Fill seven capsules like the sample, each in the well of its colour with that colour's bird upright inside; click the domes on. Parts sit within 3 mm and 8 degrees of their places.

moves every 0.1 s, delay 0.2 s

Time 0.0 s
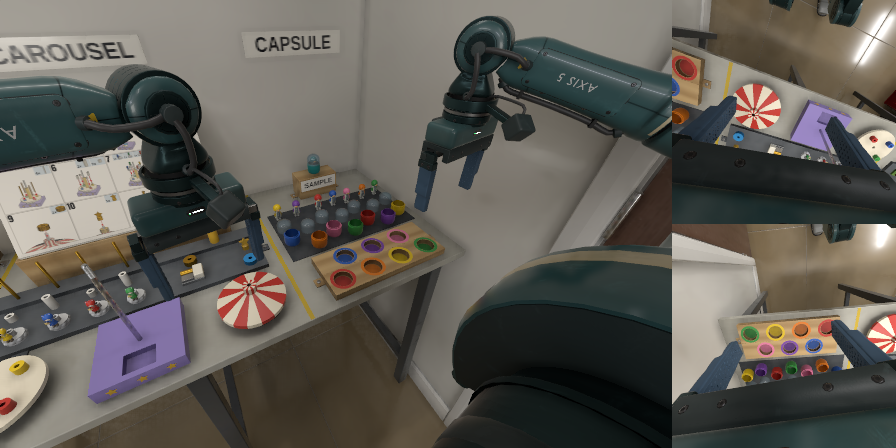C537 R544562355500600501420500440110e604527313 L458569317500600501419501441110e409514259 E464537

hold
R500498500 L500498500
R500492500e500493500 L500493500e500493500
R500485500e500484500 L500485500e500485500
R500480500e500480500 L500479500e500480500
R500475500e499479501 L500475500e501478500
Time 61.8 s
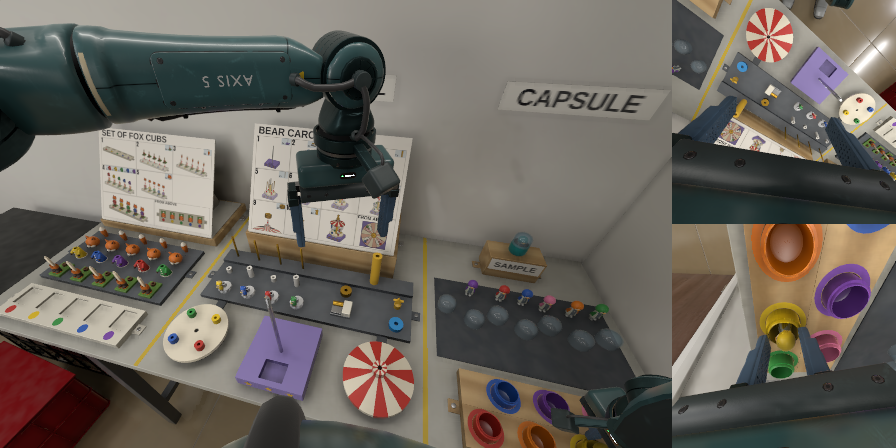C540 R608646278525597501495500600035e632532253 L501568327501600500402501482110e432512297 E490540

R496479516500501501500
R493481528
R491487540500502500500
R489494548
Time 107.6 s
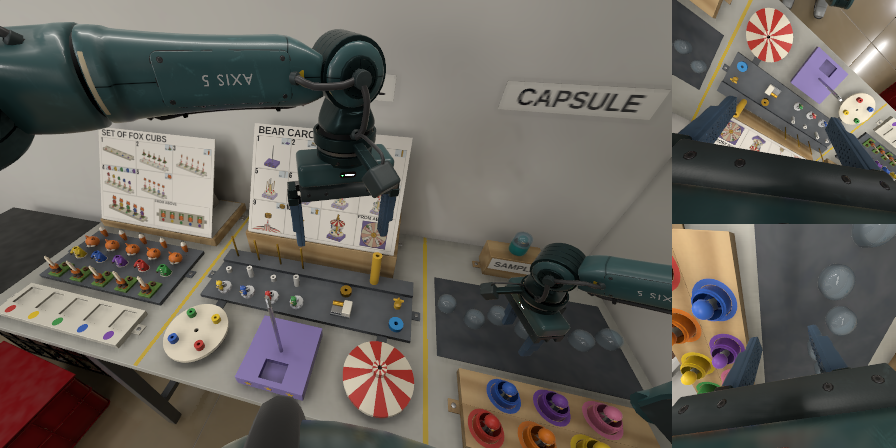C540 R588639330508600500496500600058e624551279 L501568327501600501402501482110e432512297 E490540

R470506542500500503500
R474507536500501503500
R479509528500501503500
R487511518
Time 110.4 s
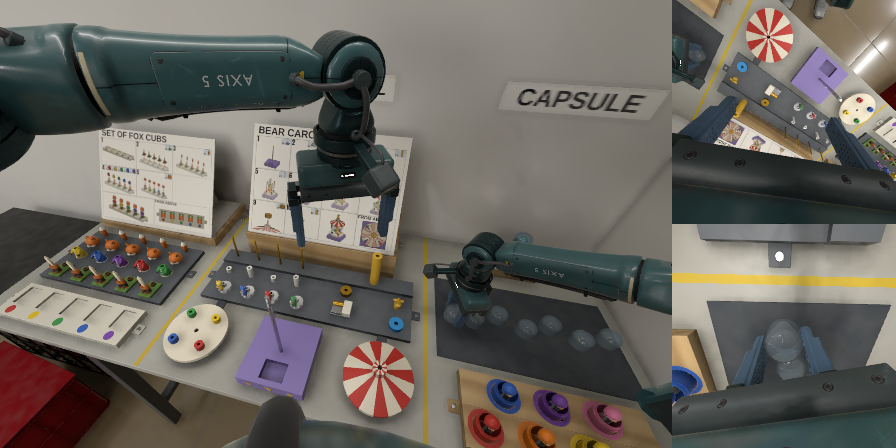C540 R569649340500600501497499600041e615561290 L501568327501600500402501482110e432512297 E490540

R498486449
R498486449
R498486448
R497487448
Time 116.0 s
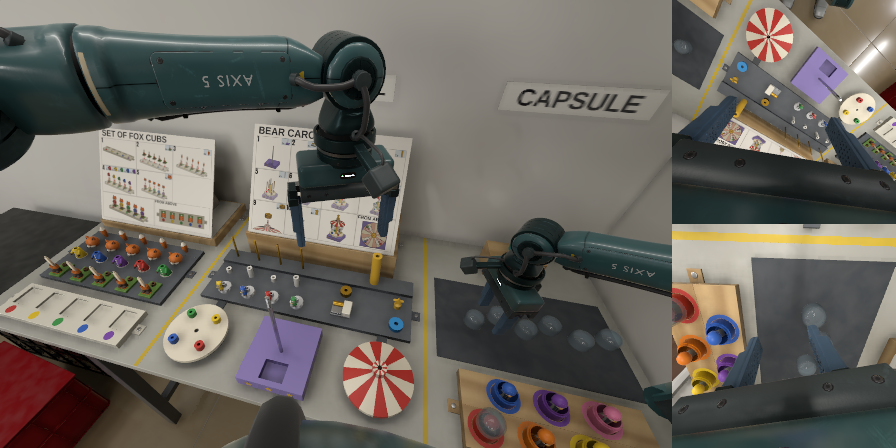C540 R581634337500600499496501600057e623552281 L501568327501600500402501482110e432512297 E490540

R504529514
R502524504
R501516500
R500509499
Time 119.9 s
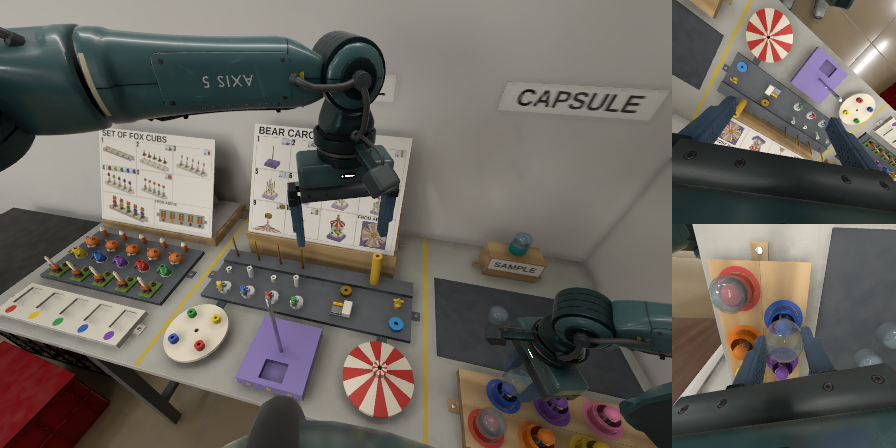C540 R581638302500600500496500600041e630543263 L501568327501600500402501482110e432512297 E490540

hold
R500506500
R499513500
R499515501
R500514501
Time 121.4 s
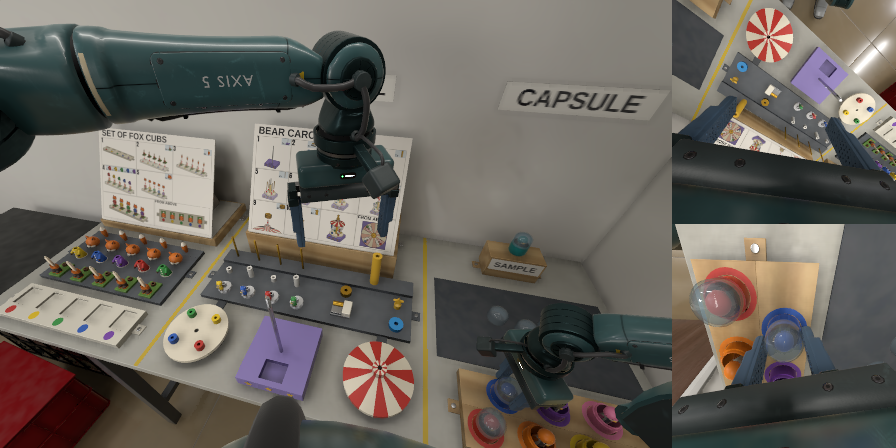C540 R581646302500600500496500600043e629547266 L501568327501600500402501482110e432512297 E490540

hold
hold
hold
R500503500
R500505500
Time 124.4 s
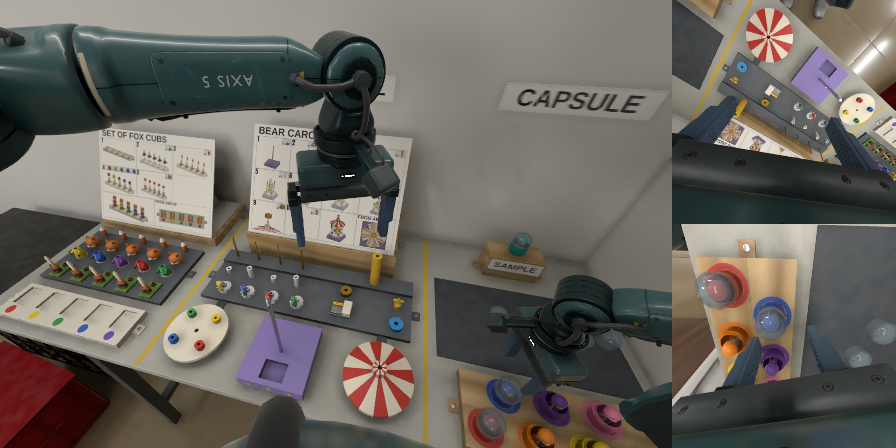C540 R584635310500600500497500600057e630543265 L501568327501600500402501482110e432512297 E490540

R517504543
R517506542500500500500e491511523
R516509542
R516511542
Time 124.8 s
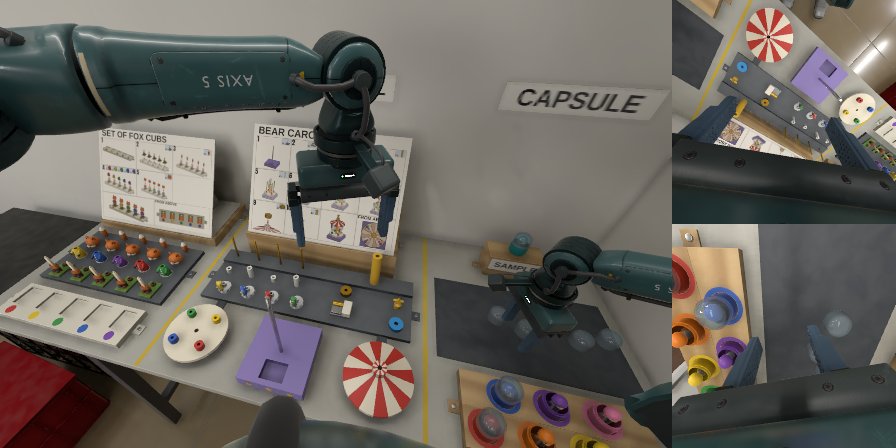C540 R592636330499600500497500600057e627549273 L501568327501600500402501483110e432512297 E490540

R513516531500500500500
R509519522
R505518511
R501514503
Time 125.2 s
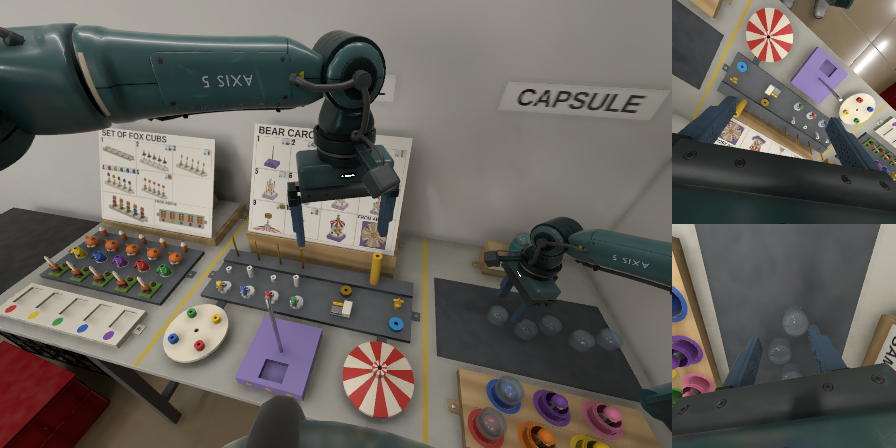C540 R598642346500600499497501600057e621555283 L501568327501600500402501482110e432512297 E490540

R500508500
hold
hold
hold
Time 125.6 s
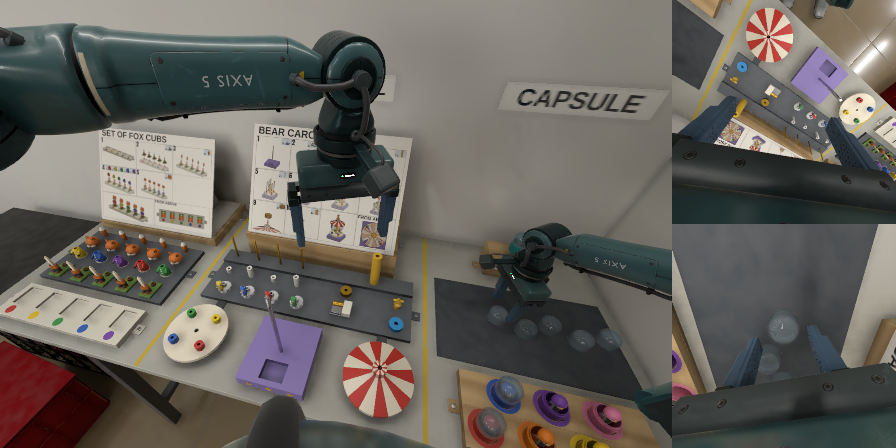C540 R599646348500600500497500600057e620557285 L501568327501600500402501482110e432512297 E490540

R500506500
R500511499
R500515499
R500515500
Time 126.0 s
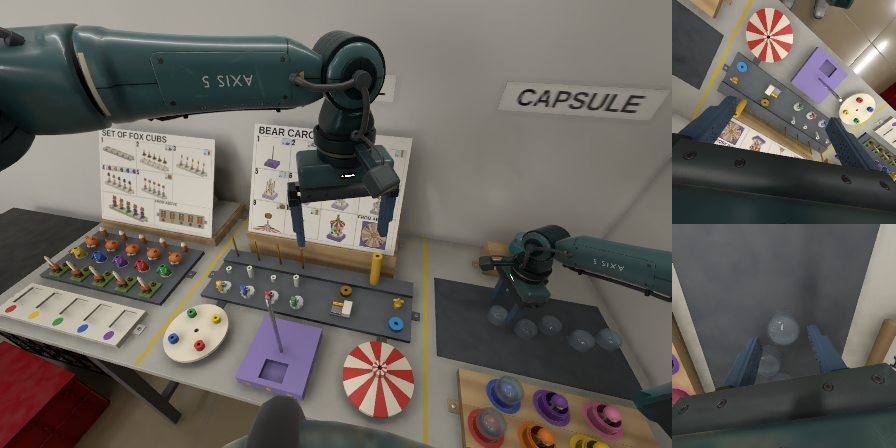C540 R599649347500600500497500600057e619558285 L501568327501600500402501482110e432512297 E490540

R500513500
R500511500
R500507500
R499504501500500500476
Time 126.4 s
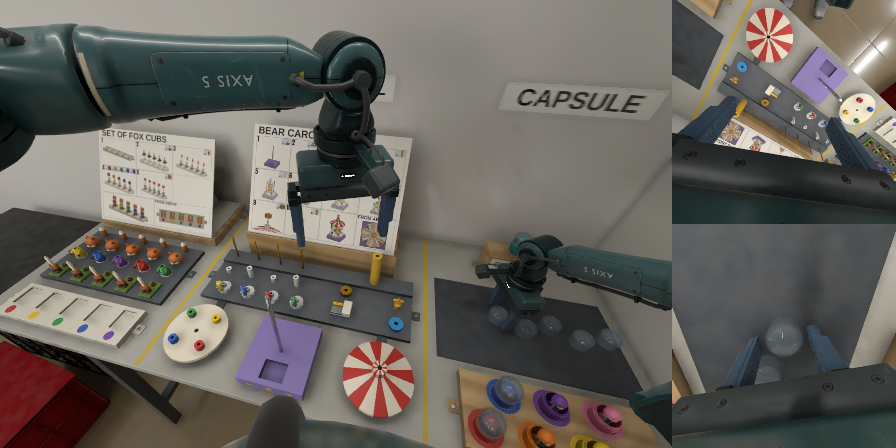C540 R599655347500600500497500600057e617561286 L501568327501600500402501482110e432512297 E490540

R500502500
R500502500
hold
hold
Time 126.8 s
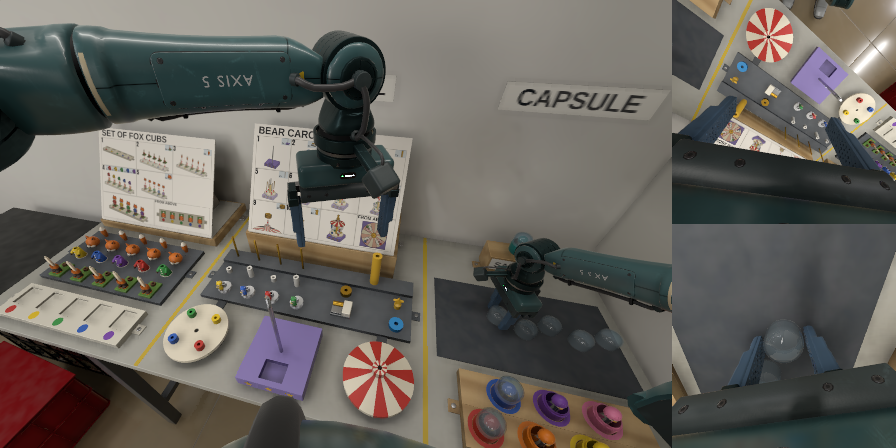C540 R599656347500600500497500600043e617561287 L501568327501600500402501482110e432512297 E490540

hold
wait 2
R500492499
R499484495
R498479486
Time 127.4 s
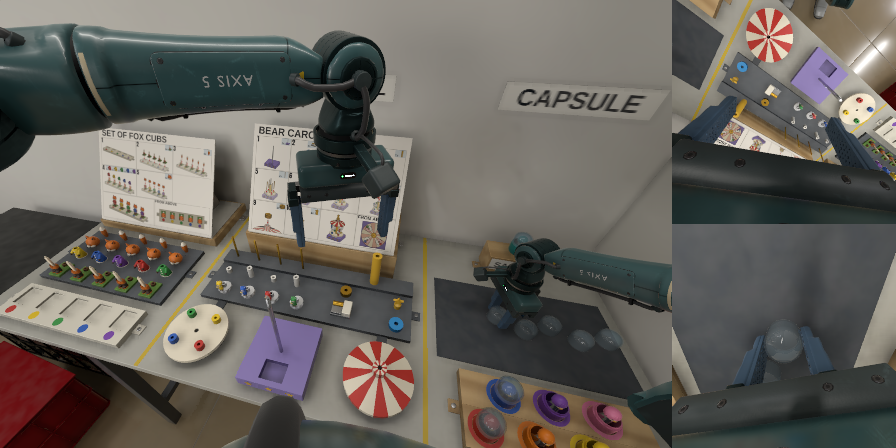C540 R599656347500600500497500600041e617561286 L501568327501600500402501482110e432512297 E490540

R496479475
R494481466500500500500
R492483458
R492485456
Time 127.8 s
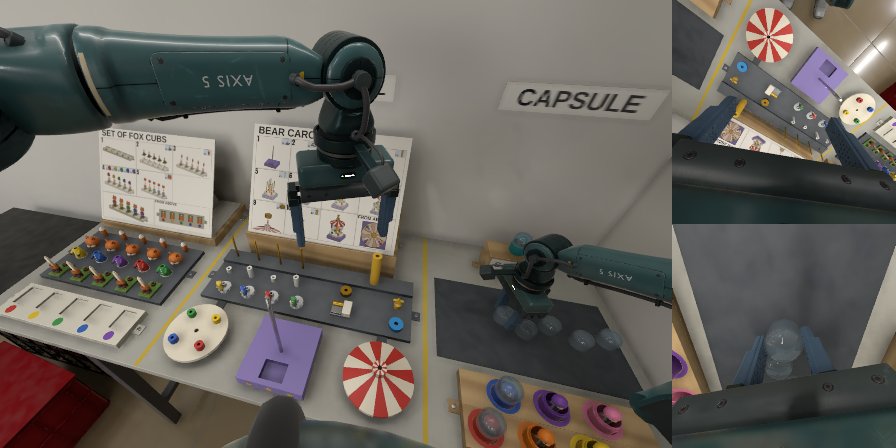C540 R597647339500600500497500600042e624553278 L501568327501600500402501482110e432512297 E490540

R492487455
R492488455
R492488454500500500500
R492489455
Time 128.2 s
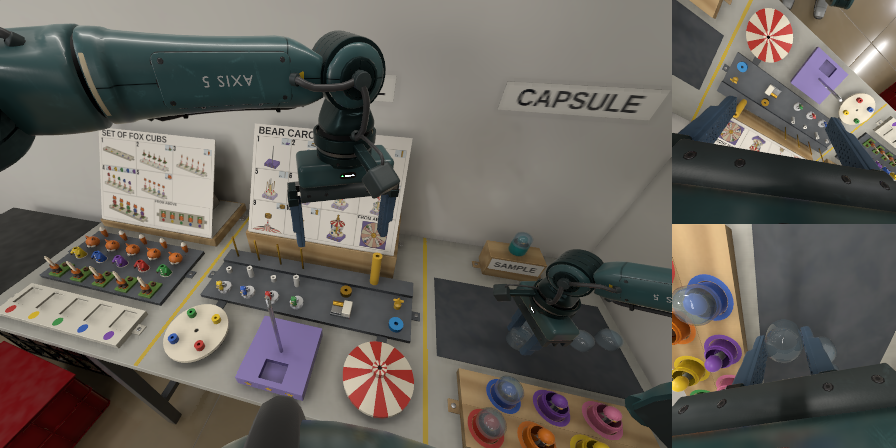C540 R594640319500600500497500600041e630544265 L501568327501600500402501482110e432512297 E490540

R492490454
R492492455
R492494456e501483477
R493501462
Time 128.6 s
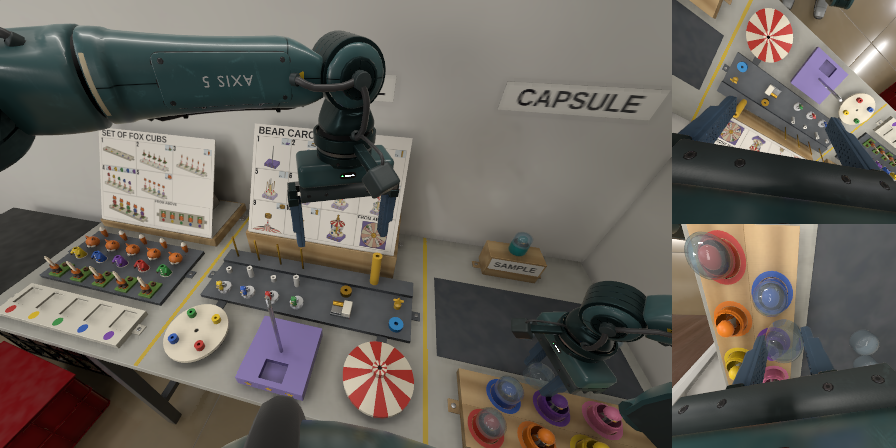C540 R590635299500600501497499600041e632534254 L501568327501600500402501482110e432512297 E490540

R495507472
R497511484
R499512494500500499500
R500508499
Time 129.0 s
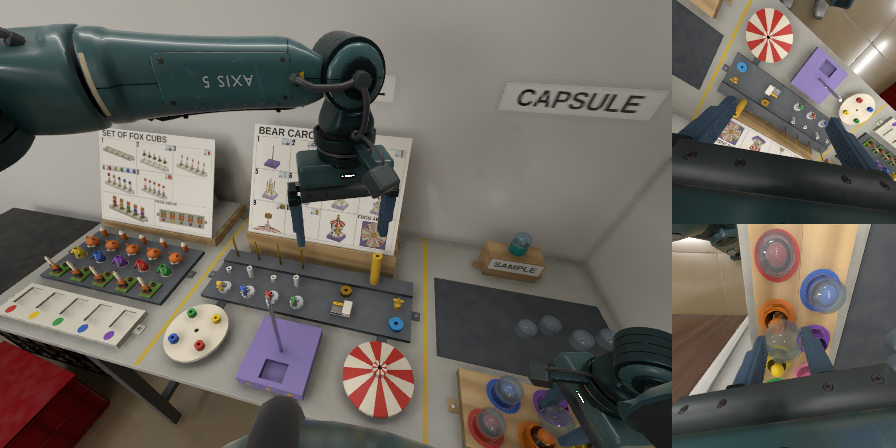C540 R587636284499600500497500600041e632531250 L501568327501600500402501482110e432512297 E490540

hold
hold
R500506500
R500512501
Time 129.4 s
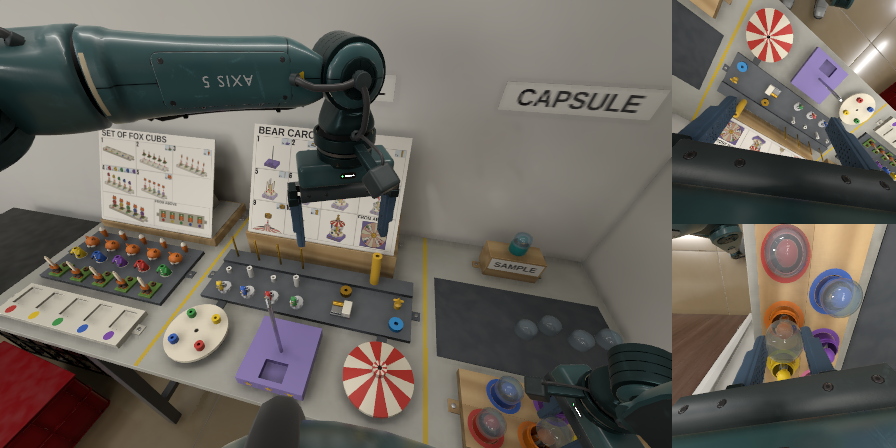C540 R587639283500600500497500600041e632532252 L501568327501600500402501482110e432512297 E490540

R500514501
R500514501
R499511500
R500508500
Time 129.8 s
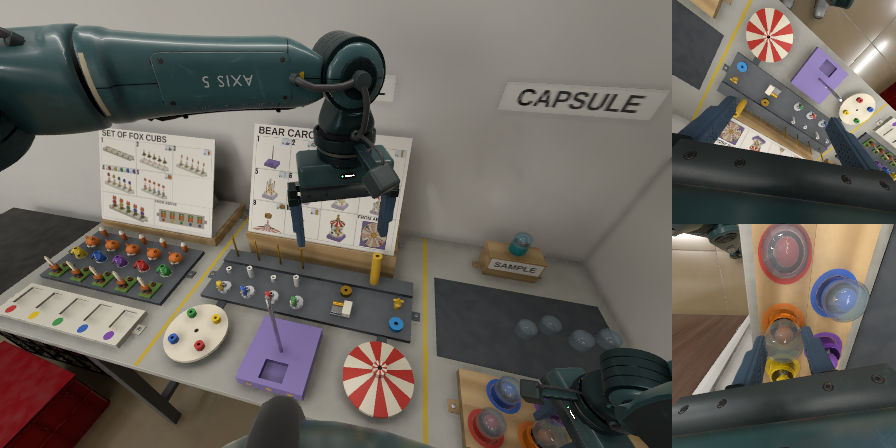C540 R587644284500600500497500600042e632536255 L501568327501600500402501482110e432512297 E490540

R500504500
hold
hold
R500503500
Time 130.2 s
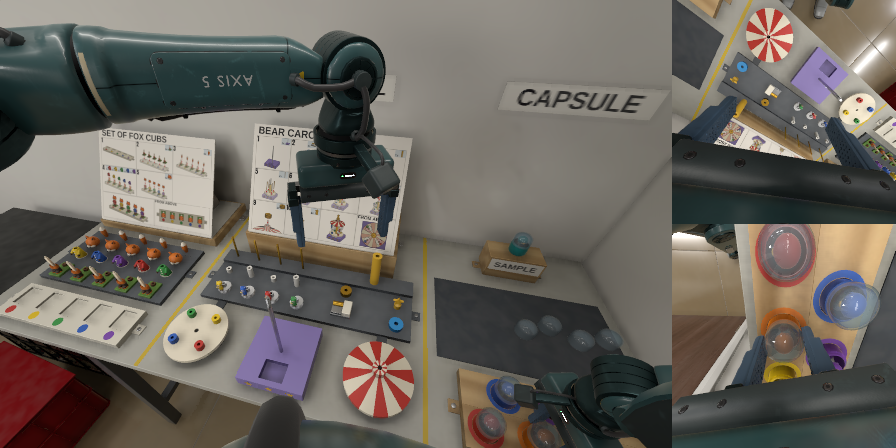C540 R587647283500600500497500600043e632537256 L501568327501600500402501482110e432512297 E490540

R500505500
R501507500
R501509500
R500510500
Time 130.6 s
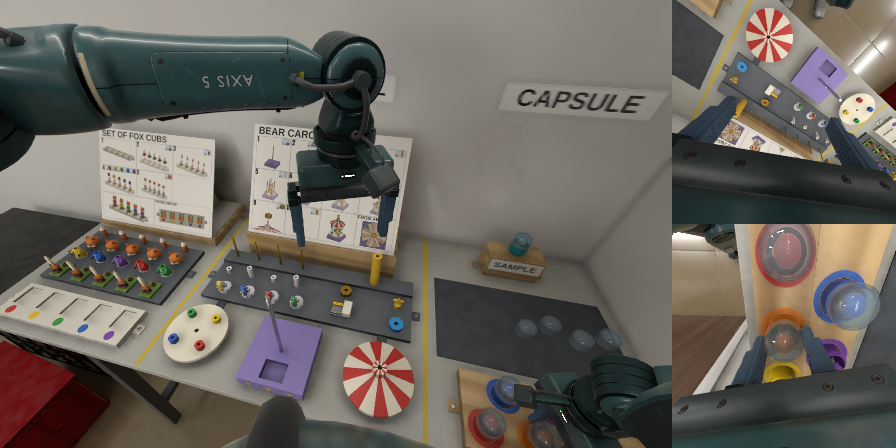C540 R587647284500600500497500600043e632538257 L501568327501600500402501482110e432512297 E490540

R501511501
hold
hold
R501506500
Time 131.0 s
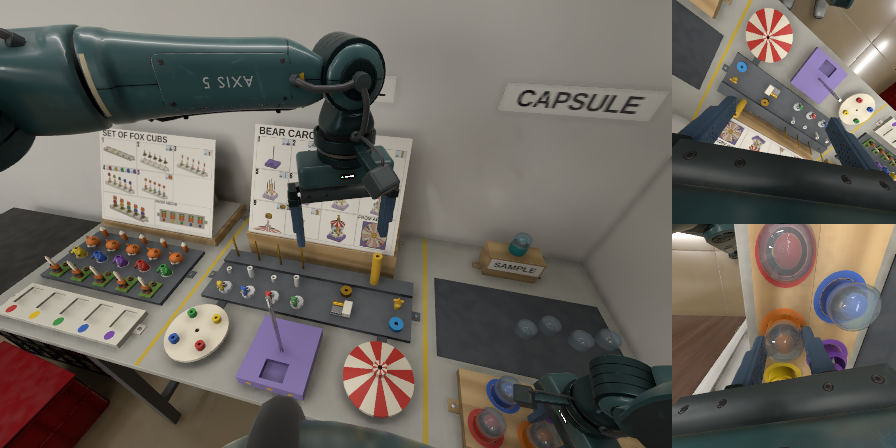C540 R587647284500600500497500600043e632538257 L502568327501600501402501482110e433513297 E490540

R501501500500500500514
R501500500
R500499500
hold
hold
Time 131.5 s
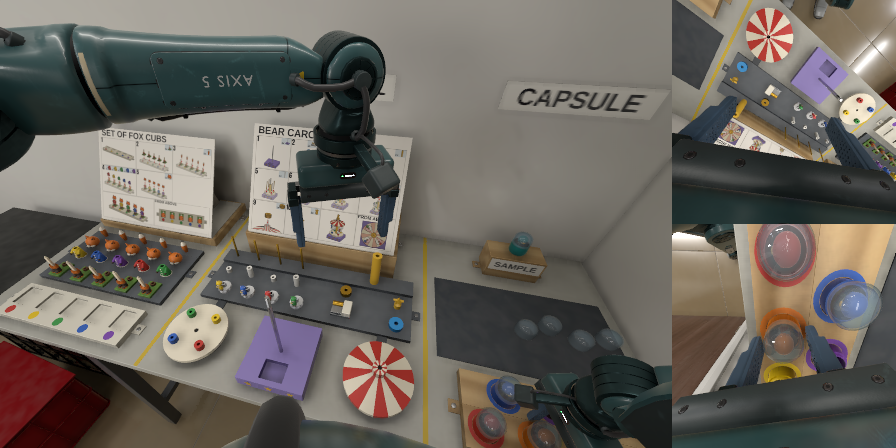C540 R587647283500600500497500600057e631538256 L501568327501600500402501482110e432512297 E490540

hold
R500492501
R501483502
R503476506
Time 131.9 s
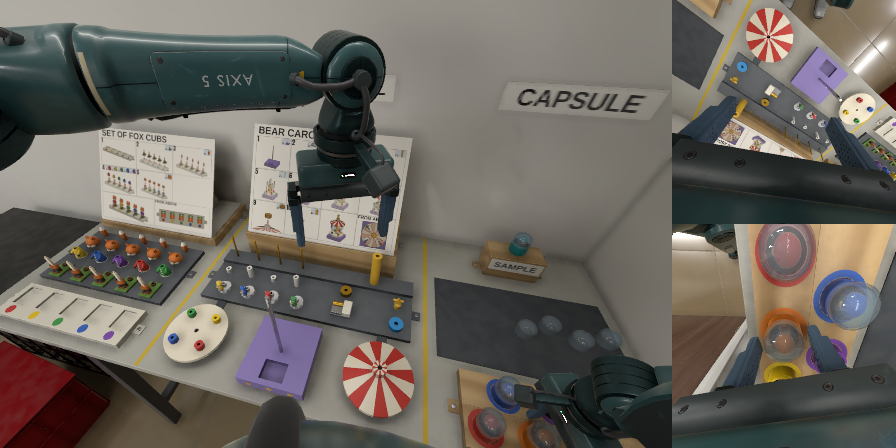C540 R587646283500600500497500600057e632537256 L501568327501600500402501482110e432512297 E490540

R507473514
R512478526
R517485537
R518493542499500501500
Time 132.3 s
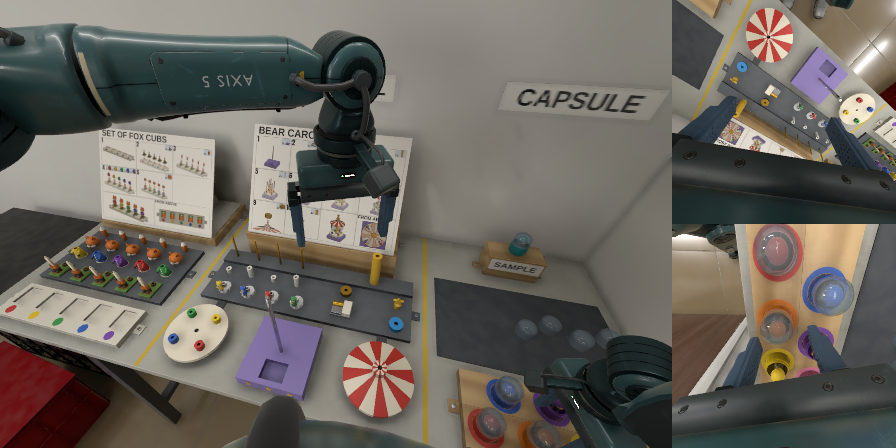C540 R589636288500600500497500600057e632531251 L501568327501600500402501482110e432512297 E490540

R519497544
R519500544
R519501543
R519503543
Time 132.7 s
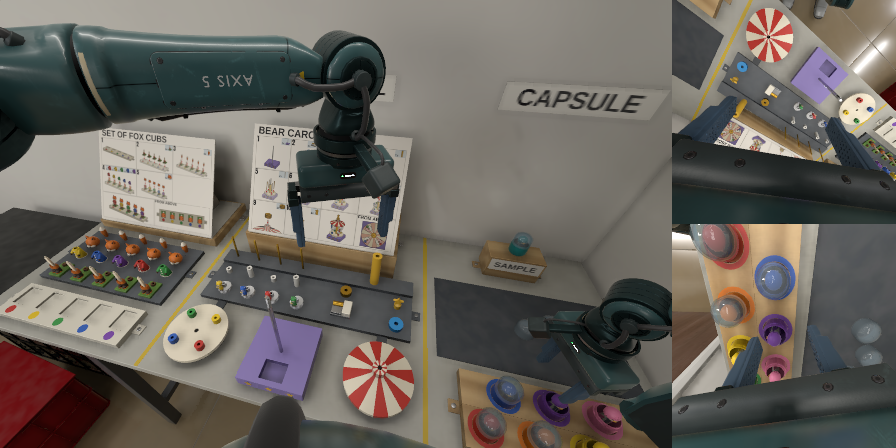C540 R598633307500600500497500600057e631536257 L501568327501600500402501483110e432512297 E490540

R519505542
R519509542
R518513540
R513519530
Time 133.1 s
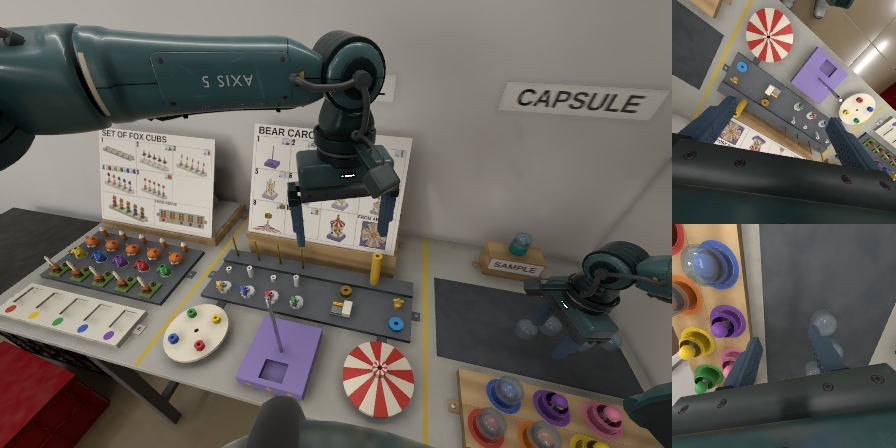C540 R606635326500600500497500600057e629545267 L501568327501600500402501483110e432512297 E490540

R508523519501500500500
R505521509e494508513
R502515502
R500507500
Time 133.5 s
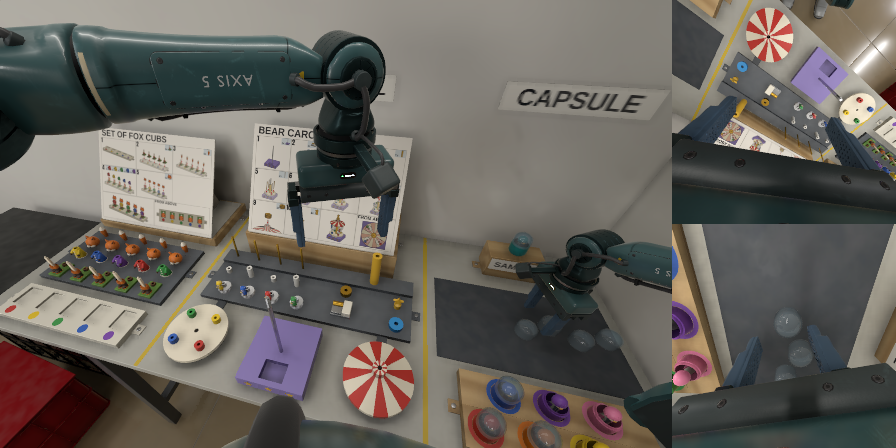C540 R612644338500600500497500600057e625551275 L501568327501600500402501482110e432512297 E490540

hold
hold
hold
R500506500
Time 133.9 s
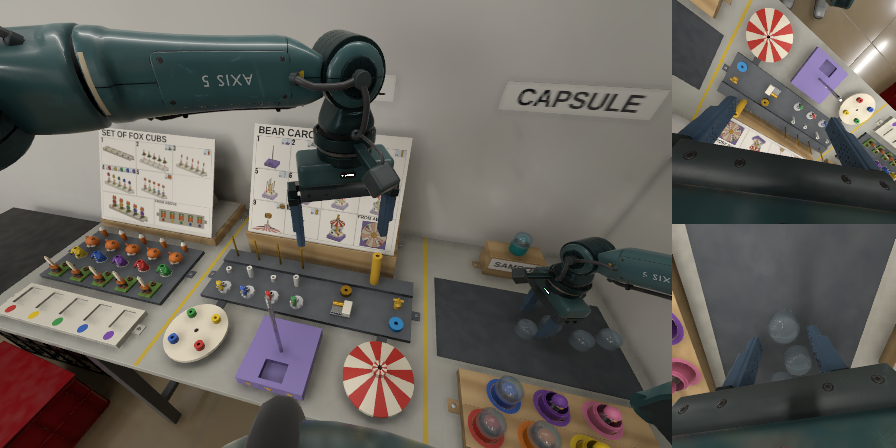C540 R612646338500600500497500600057e625552276 L501568327501600500402501482110e432512297 E490540

R500512500
R500515500
R500515500
R500514499
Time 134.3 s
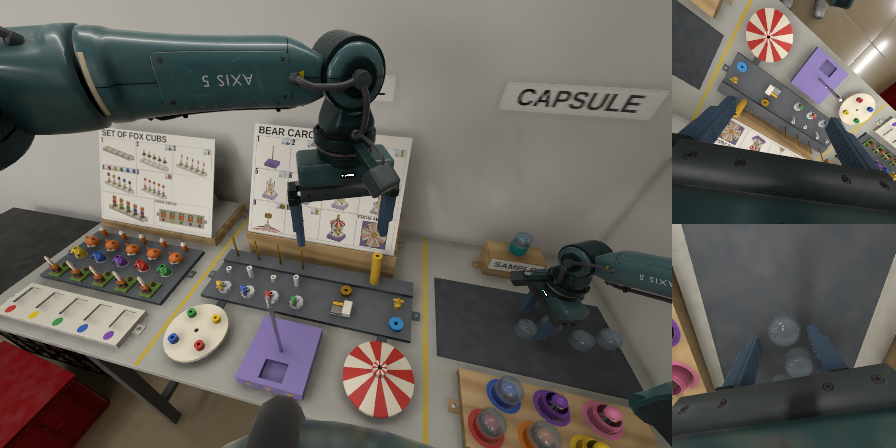C540 R612650338500600500497500600057e624553277 L501568327501600500402501482110e432512297 E490540

R500510500
R500507500
R500504500500500500476
R500502500
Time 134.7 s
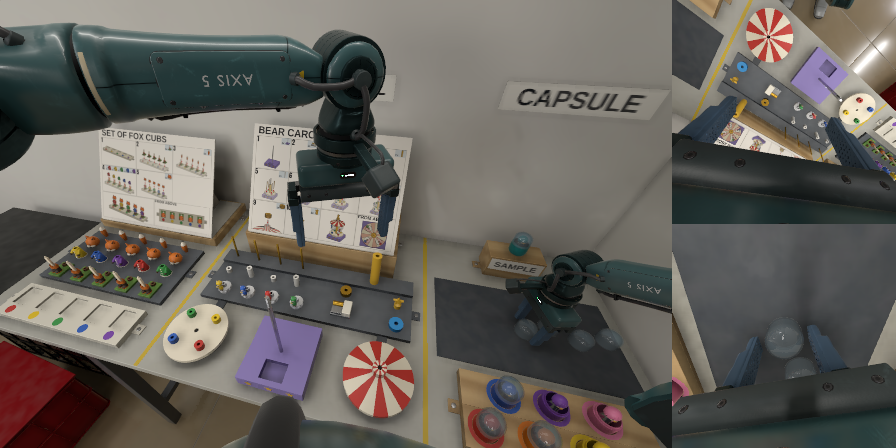C540 R612655338500600500497500600057e623556279 L501568327501600500402501482110e432512297 E490540

R500502501
hold
hold
hold
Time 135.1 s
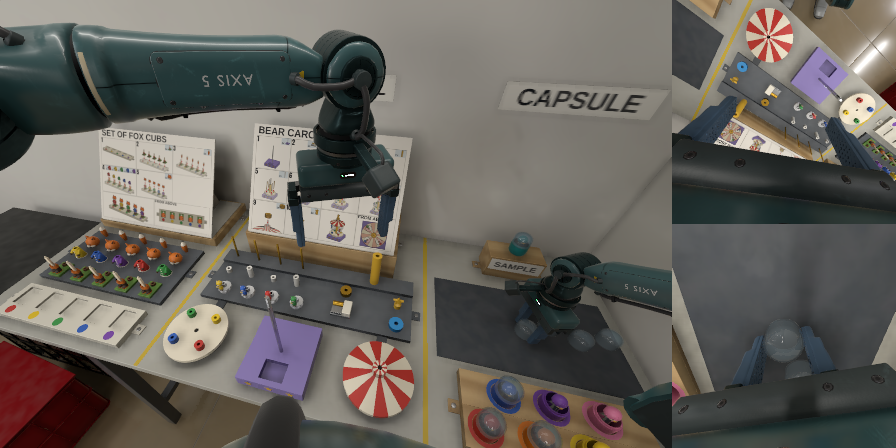C540 R612656338500600500497500600042e623556279 L501568327501600500402501482110e432512297 E490540

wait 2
R498494495
R497487488
R496482477
R492480467
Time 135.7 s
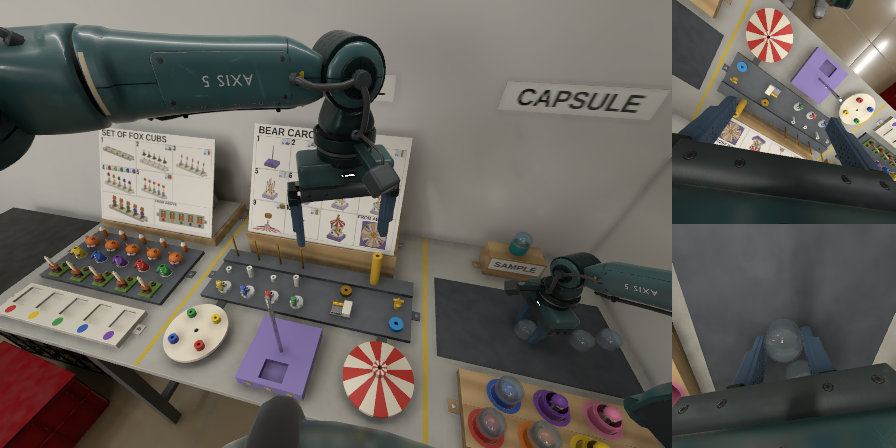C540 R611654336500600500497500600041e624554276 L501568327501600500402501482110e432512296 E490540

R490479459
R489478455
R489478452499500500500
R489480452
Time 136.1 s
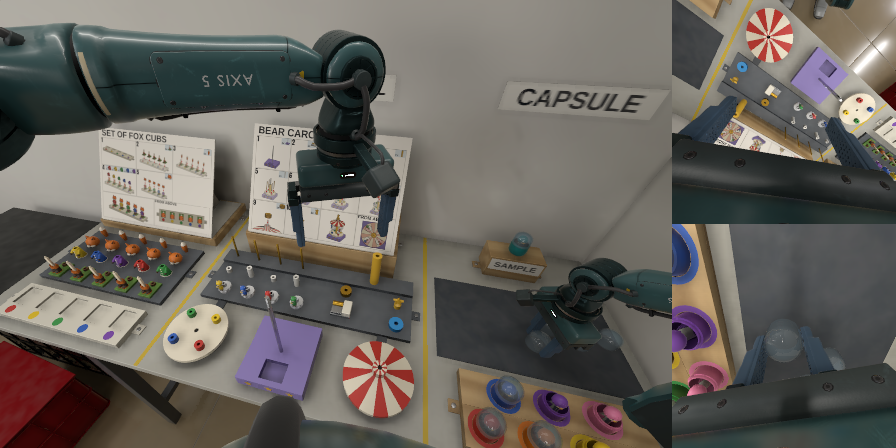C540 R607645321500600501497499600041e630543263 L501568327501600500402501482110e432512297 E490540

R490485458
R492491466
R495500477
R498508488
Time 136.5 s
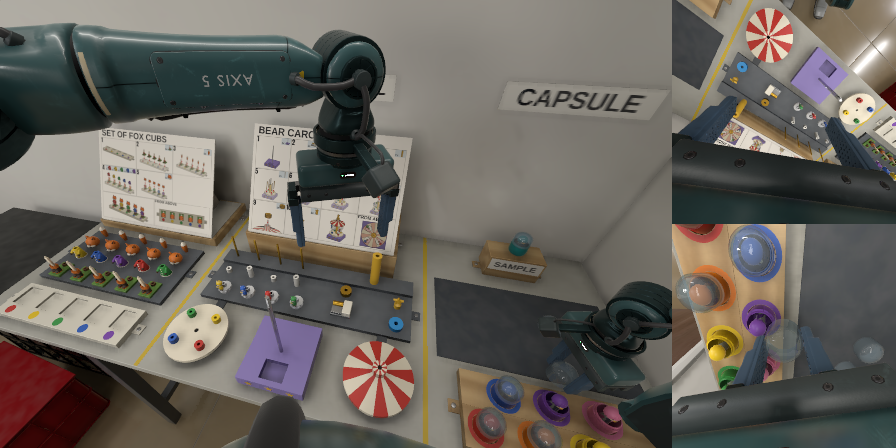C540 R603637302500600500497500600041e632532252 L501568327501600500402501482110e432512297 E490540

R499507496
hold
hold
R500506501
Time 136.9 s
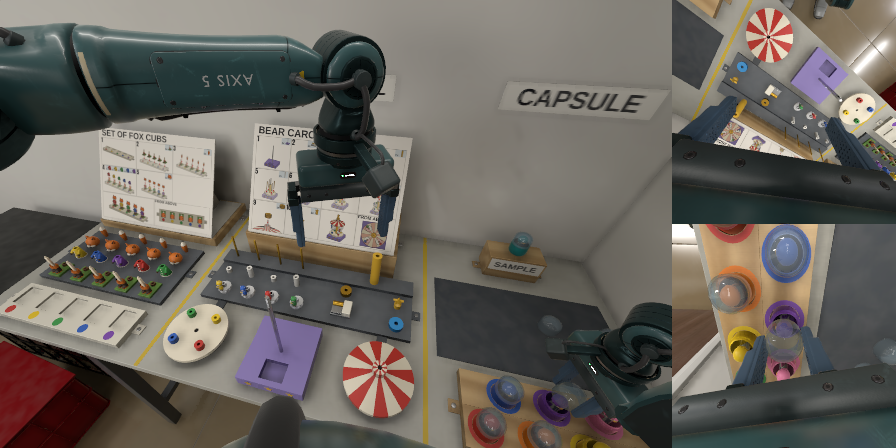C540 R602639297499600500497500600041e632532252 L501568327501600500402501482110e432512297 E490540

R501512501
R501515501
R500515500
R500512500500500499500
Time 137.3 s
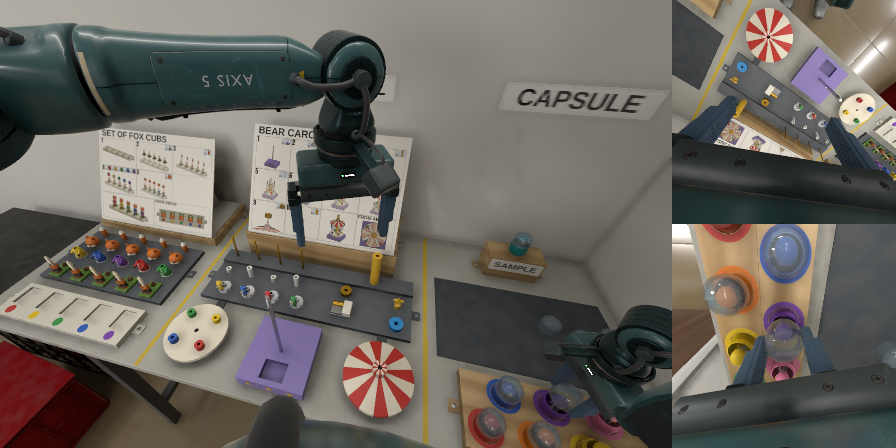C540 R602642297499600500497500600042e632534254 L501568327501600500402501483110e432512297 E490540

R500507501
R500504500
hold
hold
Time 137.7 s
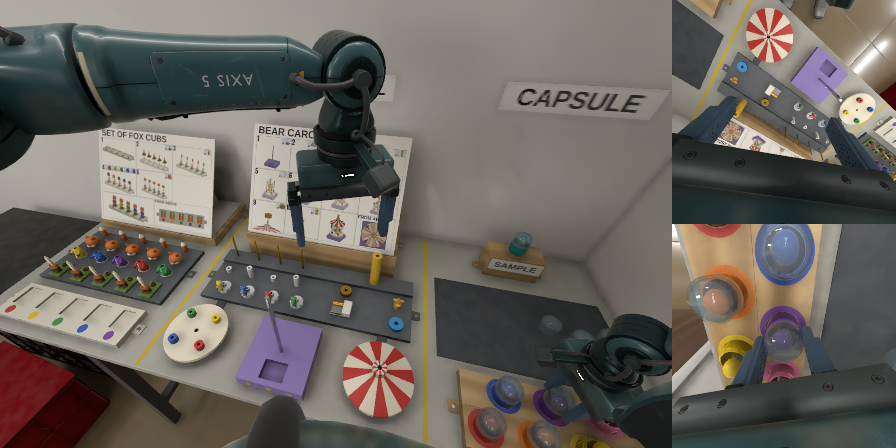C540 R602647297500600500497500600042e632536256 L501568327501600500402501482110e432512297 E490540

R500503500
R500505500
R500508500
R500510500
R500511500
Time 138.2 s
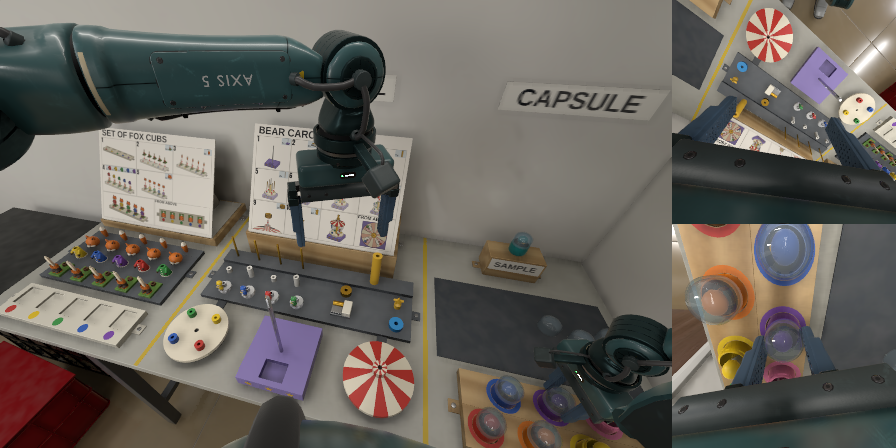C540 R602647298500600500497500600043e632537257 L502568327501600501402501482110e432512297 E490540

R500512500
hold
hold
R500507500
R500502500500500500514
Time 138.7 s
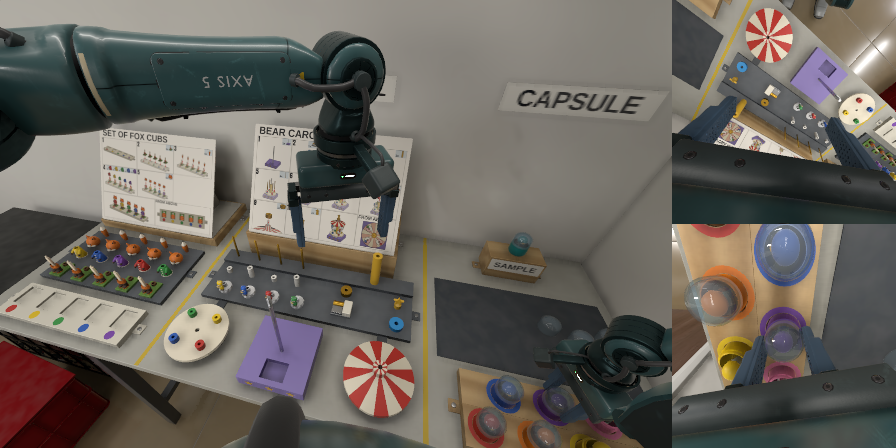C540 R602647298500600500497500600043e632537257 L502568327501600501402501482110e433513297 E490540

R500501500
R500499500
hold
hold
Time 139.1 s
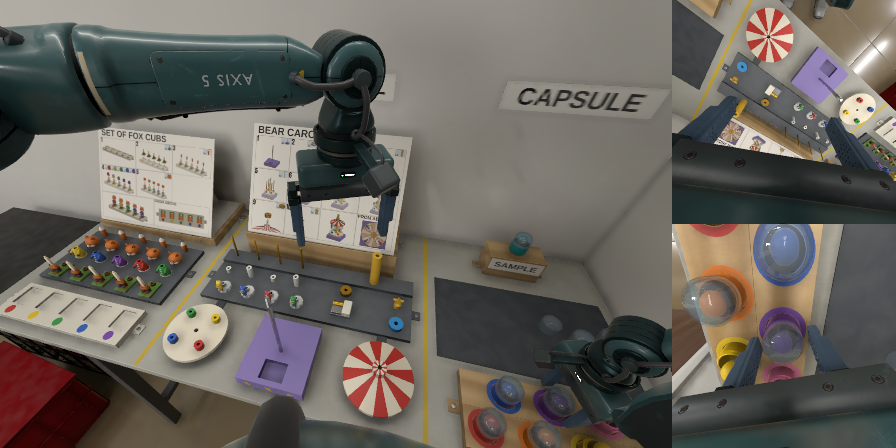C540 R602647297500600500497500600057e631537257 L501568327501600500402501482110e432512297 E490540

hold
R500492500
R501483501
R504475506
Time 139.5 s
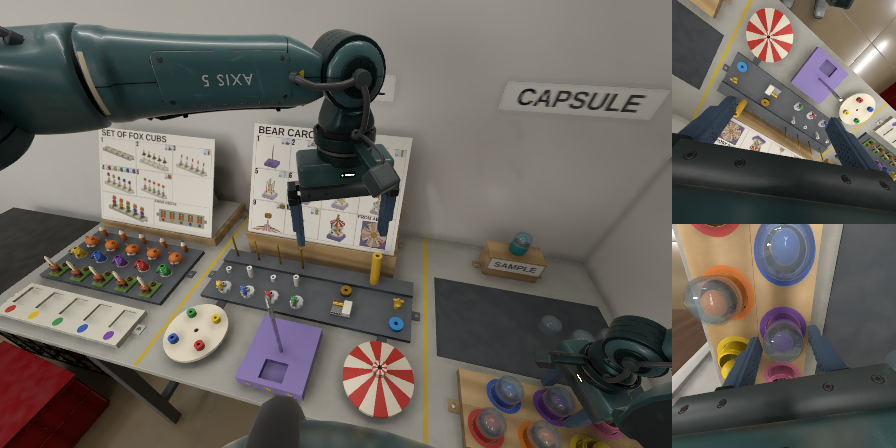C540 R602646297500600500497500600057e631536256 L501568327501600500402501482110e432512296 E490540

R508473513500500501500
R515479525
R521488535
R523496540
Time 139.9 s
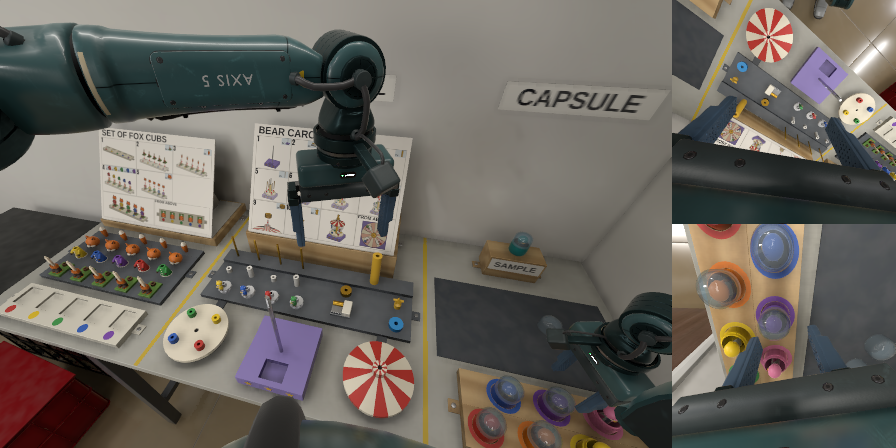C540 R606635304500600500497500600057e632532253 L501568327501600500402501482110e432512297 E490540

R523502541
R523504541
R523506541
R523509540500500500500
